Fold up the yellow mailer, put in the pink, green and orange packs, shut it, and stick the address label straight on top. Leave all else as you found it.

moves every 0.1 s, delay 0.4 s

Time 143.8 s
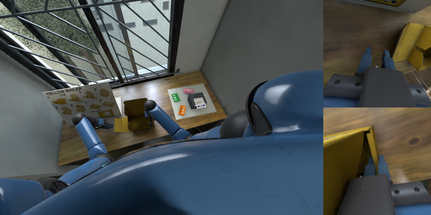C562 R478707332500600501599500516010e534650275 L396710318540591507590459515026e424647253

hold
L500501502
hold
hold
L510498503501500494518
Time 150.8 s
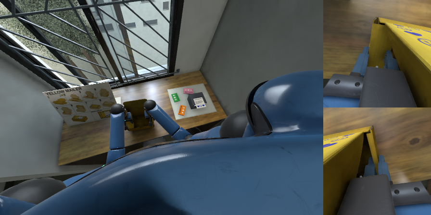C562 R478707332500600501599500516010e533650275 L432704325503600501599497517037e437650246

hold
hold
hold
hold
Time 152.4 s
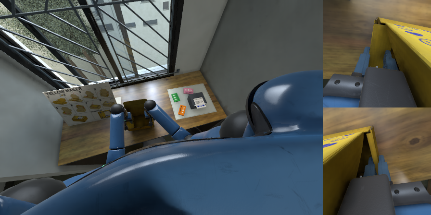C562 R478707332499600501599500516010e533650275 L432704325503600501599497517033e437650246

hold
hold
hold
hold
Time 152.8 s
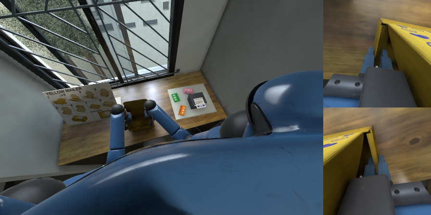C562 R478707332500600501599500516010e534650275 L432705325502600501599498517016e438650245

hold
hold
hold
hold
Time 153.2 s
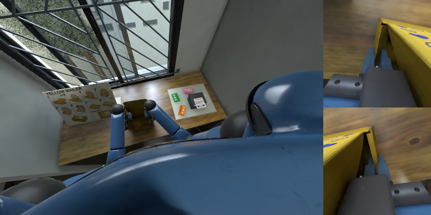C562 R478707332500600501599500516010e534650275 L432705325501600501599499517015e438650245

hold
hold
hold
hold
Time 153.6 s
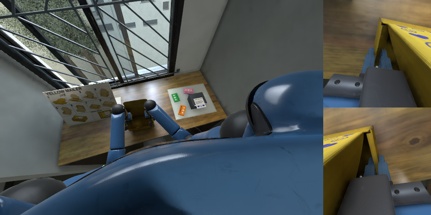C562 R478707332500600501599500516010e534650275 L432705325500600501599500517015e438650245

hold
hold
hold
hold
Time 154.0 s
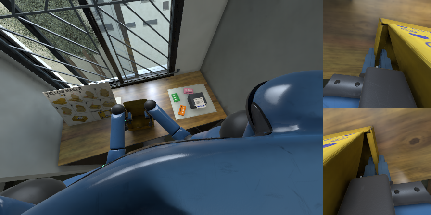C562 R478707332500600501599500516010e534650275 L432705325500600501599500517014e438650245

hold
hold
hold
hold
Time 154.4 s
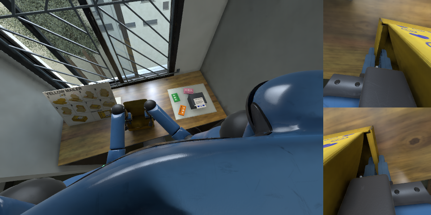C562 R478707332500600501599500516010e534650275 L432705325500600501599500517014e438650245

hold
hold
hold
hold
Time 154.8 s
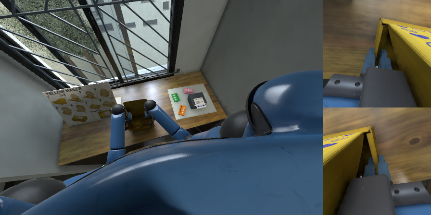C562 R478707332500600501599500516010e534650275 L432705325500600501599500517014e438650245

hold
hold
L499505501
hold
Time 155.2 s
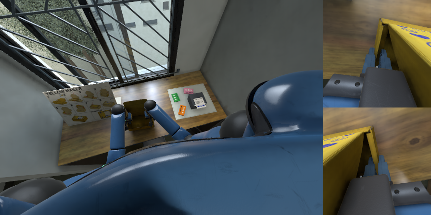C562 R478707332500600501599500516010e534650275 L432705325500600501599500517013e438650245

hold
hold
hold
hold
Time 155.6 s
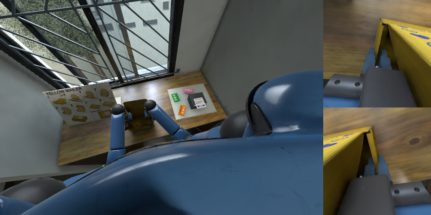C562 R478707332500600501599500516010e534650275 L432705325500600501599500517013e438650245

hold
hold
hold
hold
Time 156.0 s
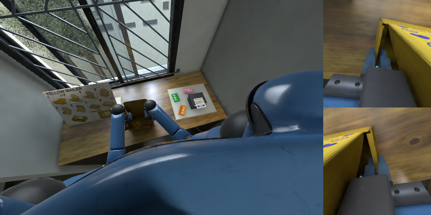C562 R478707332500600501599500516010e534650275 L432705325500600501599500517013e438650245

hold
hold
hold
hold
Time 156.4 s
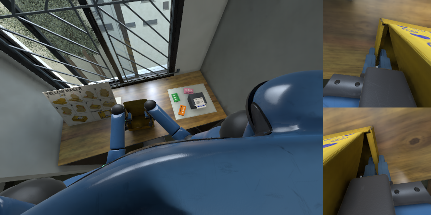C562 R478707332500600501599500516010e534650275 L432705325500600501599500517012e438650245

hold
hold
hold
hold
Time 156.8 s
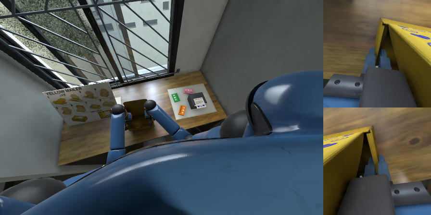C562 R478707332500600501599500516010e534650275 L432705325500600501599500517012e438650245

hold
hold
hold
hold
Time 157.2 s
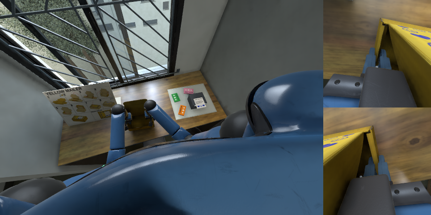C562 R478707332500600501599500516010e534650275 L432705325500600501599500517012e438650245

hold
hold
hold
hold
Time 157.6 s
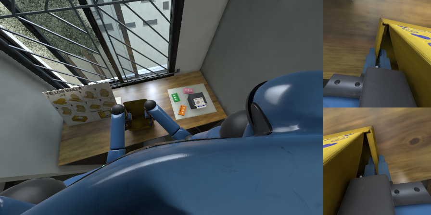C562 R478707332500600501599500516010e534650275 L432705325500600501599500517011e438650245

hold
hold
hold
hold
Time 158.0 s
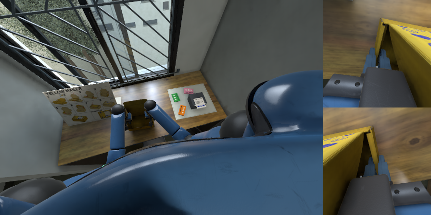C562 R478707332500600501599500516010e534650275 L432705325500600501599500517011e438650245

hold
hold
hold
hold
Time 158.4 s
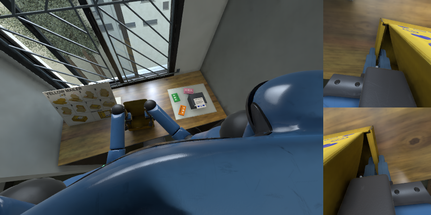C562 R478707332500600501599500516010e534650275 L432705325500600501599500517011e438650245

hold
hold
hold
hold
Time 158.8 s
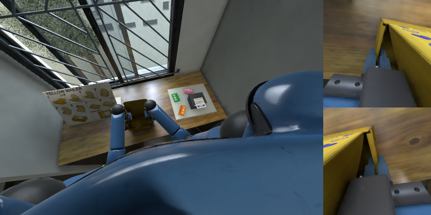C562 R478707332500600501599500516010e534650275 L432705325500600501599500517011e438650245

hold
L500503502
L500501502499500500510
hold
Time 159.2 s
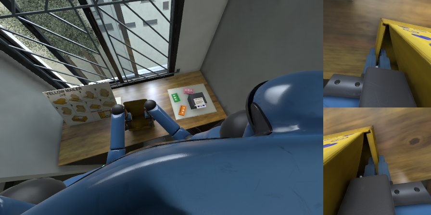C562 R478707332500600501599500516010e534650275 L432706325500600501599500517010e438650245

hold
hold
hold
hold
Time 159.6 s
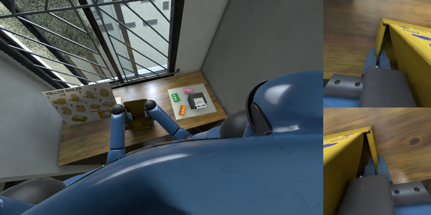C562 R478707332500600501599500516010e534650275 L432705324500600500599500517010e438650245

L500501501500500499500
L500500501501500492500
L501499501502500487500
L500499501502500491500
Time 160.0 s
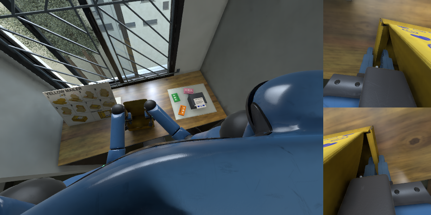C562 R478707332500600501599500516010e534650275 L432705324500600500599500517020e438650245

hold
L499500501499500499497
L499500501499500500490
L499501501500500500479
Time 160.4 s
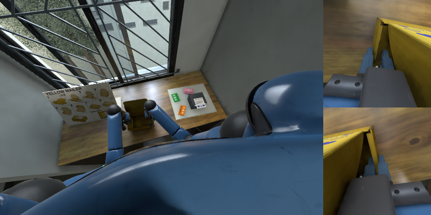C562 R478707332500600501599500516010e534650275 L432705324512599502598487517021e437650245

hold
hold
L500501501499500501500
L500503501499500504500
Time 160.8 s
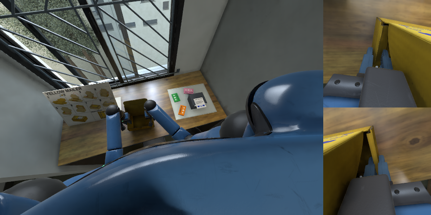C562 R478707332500600501599500516010e534650275 L432705324514599502598486517021e437650245

L500505501498500507500
L500506501498500508500
L500508501498500508500
hold
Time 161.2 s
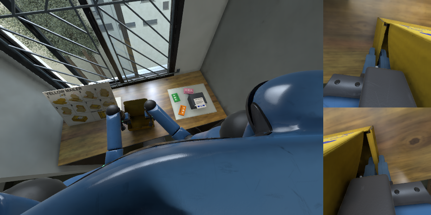C562 R478707332500600501599500516010e534650275 L432705324512599502598488517012e437650245

hold
hold
R501508500499499500522 L500507501500500500505
hold
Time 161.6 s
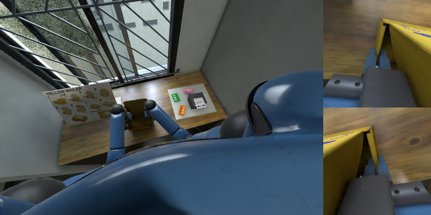C562 R478707332500600501599500516010e534650275 L431705325500600500599500517010e438650246

hold
hold
hold
R500504502
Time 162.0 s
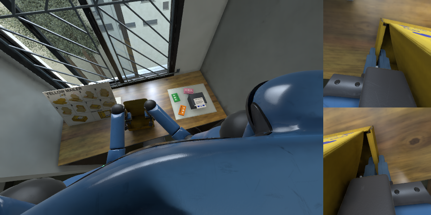C562 R478707332500600501599500516010e534650275 L431705325500600500599500517010e438650246

R499497502 L500507501
R500480501499500503500 L500510501
R502464501499500505500 L499513502
R508474503500500502500 L499515502
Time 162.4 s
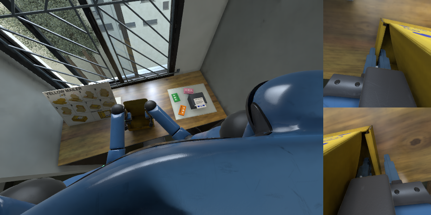C562 R479709332500600500599500517032e534650274 L432705324500600500599500517010e438650245

R513495504500500498500 L499516502
R510510504500500496500 L500516501
R503515503500500497500 L500516501
R499513503500500498500
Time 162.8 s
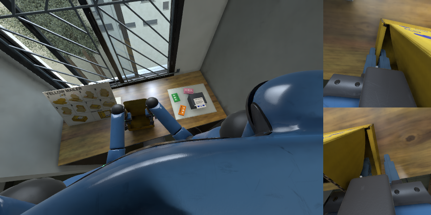C562 R479700332496600500598504517032e535650274 L431706325500600501599500517010e438650246

R500513503
R500510503 L500513501
R500506503 L501510501
R500505502 L501509501
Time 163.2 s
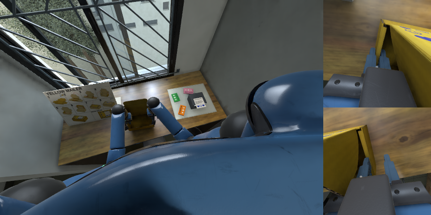C562 R482700333498600501599501517031e536650274 L431707326499600501599500517010e438650247

hold
hold
L500505501499500499490
L500501501
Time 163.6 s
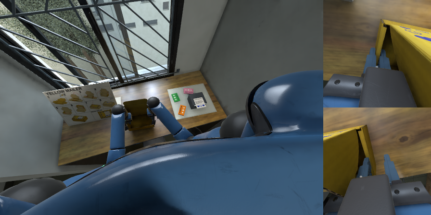C562 R482700333498600500598501517032e536650274 L431707325499600501599500517010e438650246

hold
hold
hold
hold
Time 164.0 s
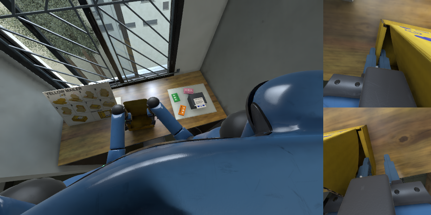C562 R483700332499600500598501517032e536650274 L431706325500600501599500517010e438650245

hold
L501501500499500500511
hold
hold
hold
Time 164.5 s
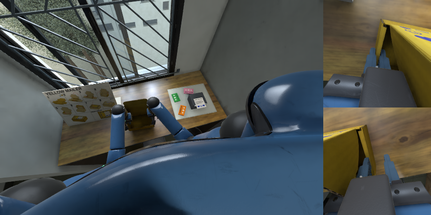C562 R483700332499600500598501517031e536650273 L431707325500600501599500517010e438650245

hold
hold
L500500501500500496500
L502498502501500490500
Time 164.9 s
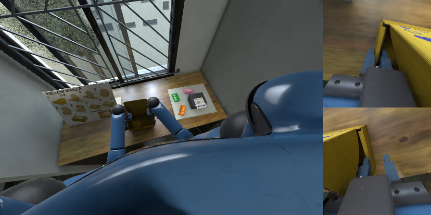C562 R483700332499600500598501517031e536650273 L432707325500600501599500517020e438650245

L502496502502500486500
L500497501503500485500
L499498501503500484500
L499499501503500484500
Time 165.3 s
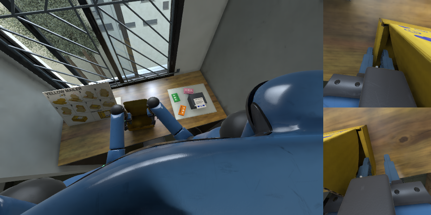C562 R483700332499600500598501517032e536650273 L432706325502600501599497517021e438650245

L499499501502500488500
hold
hold
hold
